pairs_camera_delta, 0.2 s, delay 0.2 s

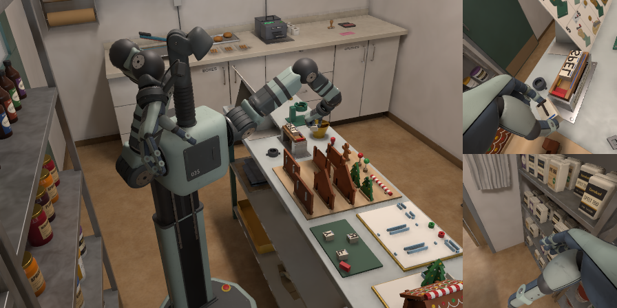R -110 2 815, 65 75 14, -56 59 -58, 81, tips 13 -10 103, 18 89 104, 3 90 105, -11 90 102. L 373 -128 1847, 25 62 74, 95 -1 -31, 18, tips 12 -18 104, 12 -59 105, 6 -37 53, -8 -35 47. Base. Camera 1048, -6 -85 -53

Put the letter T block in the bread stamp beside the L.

R: position x=+0 y=+0 z=+0 rotation rx=+0.0 ry=+0.0 rz=-0.1 | L: position x=-31 y=-12 z=+46 rotation rx=-4.1 ry=-15.5 rz=-6.4 grip=-15 thumb thumb_x=+1 thumb_y=-16 thumb_z=-4 index index_x=+2 index_y=+16 index_z=-4 middle middle_x=+0 middle_y=+0 middle_z=+0 ring ring_x=+0 ring_y=+1 ring_z=+1 | base forward=+0 left=+0 turn_left=+0.0
